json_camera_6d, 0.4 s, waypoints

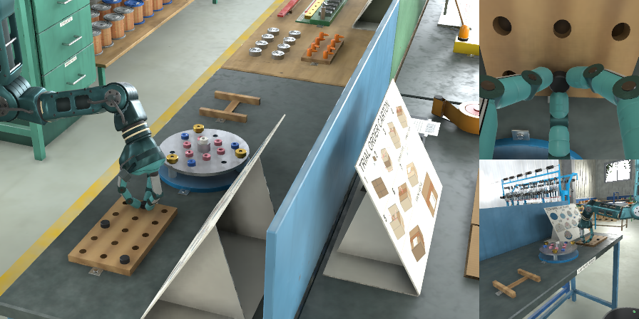R -213 93 1639, -2 86 50, -69 -38 62, 16, tips 0 -16 152, 14 8 152, -14 8 152. Base. Camera 940, 1 -86 -50
{"arm": {"position": [-0.213, 0.093, 1.639], "rotation": [-0.725, 0.335, -0.601, -0.688, -0.375, 0.621], "gripper": 0.016, "thumb": [0.000, -0.016, 0.152], "index": [0.014, 0.008, 0.152], "middle": [-0.014, 0.008, 0.152]}, "base": [0.000, 0.000, 0.000]}

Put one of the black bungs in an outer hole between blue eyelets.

{"arm": {"position": [-0.212, 0.078, 1.630], "rotation": [-0.725, 0.335, -0.601, -0.688, -0.375, 0.621], "gripper": 0.001, "thumb": [0.000, -0.004, 0.146], "index": [-0.001, 0.000, 0.143], "middle": [0.002, -0.001, 0.142]}, "base": [0.000, 0.000, 0.000]}
